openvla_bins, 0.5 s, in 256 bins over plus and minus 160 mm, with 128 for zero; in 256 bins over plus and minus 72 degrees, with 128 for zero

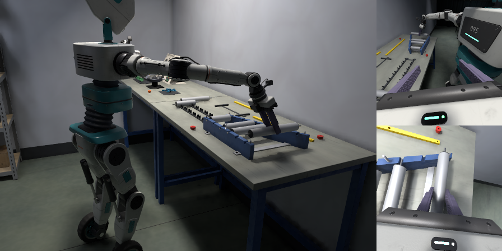R 382 21 1280, 47 82 33, 41 13 -90, 37. L -315 -375 1789, 44 64 -62, -81 0 -58, 128. Base. Camera 523, 1 -95 -32

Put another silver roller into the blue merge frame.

126 151 135 127 129 128 54 128 128 128 128 128 128 255 128 128 128
